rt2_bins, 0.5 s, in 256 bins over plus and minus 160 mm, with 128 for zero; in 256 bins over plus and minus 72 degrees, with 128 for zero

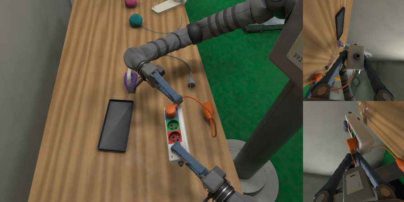R 504 -122 218, -27 96 -5, -26 -13 -96, 11. L 572 31 167, 31 -95 -5, 25 2 97, 42. Camera 764 289 845, -22 -56 -80, -92 39 -1

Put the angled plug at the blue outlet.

0 128 128 130 129 127 128 255 127 128 126 131 126 127 190
